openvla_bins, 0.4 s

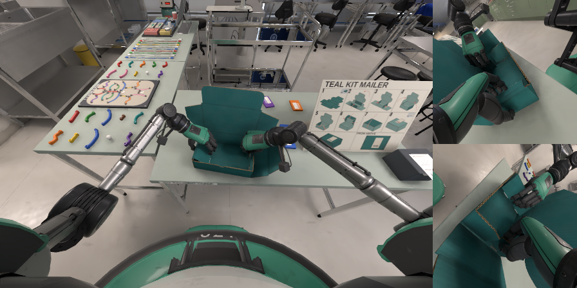R 143 30 616, 11 31 95, -99 -9 15, 0, tips 17 40 123, 19 52 125, 5 49 124, -12 46 121, -27 49 109. L -59 30 621, 7 60 80, -98 -11 16, 50, tips 15 -16 124, 21 -79 125, 4 -83 125, -12 -79 122, -28 -80 109. Base. Head 0 50. Camera 1344, 0 -59 -81

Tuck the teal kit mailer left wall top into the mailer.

128 128 128 128 128 128 0 128 128 128 128 128 128 128 128 128 128 128 128 128 128 128 125 132 138 131 118 135 95 128 124 128 128 132 128 128 131 128 128 129 128 128 130 128 128 128 128 128 128
